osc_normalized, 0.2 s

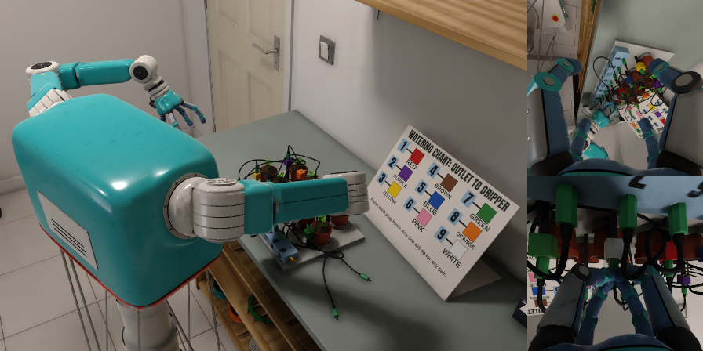R 442 -124 101, 81 -10 -58, 50 65 58, 1, tips 0 -6 119, 5 0 118, 0 9 121, -10 0 121. L 395 254 236, 22 -49 -84, 74 65 -18, 99, tips 0 56 123, 56 0 123, 0 -56 123, -56 0 124. Base. Camera -406 -787 1003, 60 54 -59, 67 -74 0

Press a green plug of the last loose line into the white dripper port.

[0.001, -0.001, 0.015, 0.000, 0.000, 0.000, 1.00, 0.000, 0.000, 0.000, 0.000, 0.000, 0.000, 0.000, 0.000, 0.000, 0.000, 0.000, 0.000, 0.000, 0.000, 0.000, 0.000, 0.000, 0.000, -0.58, 0.000, 0.000, 0.000, 0.000, 0.000, 0.000, 0.000, 0.000, 0.000, 0.000, 0.000, 0.000, 0.000, 0.000, 0.000]
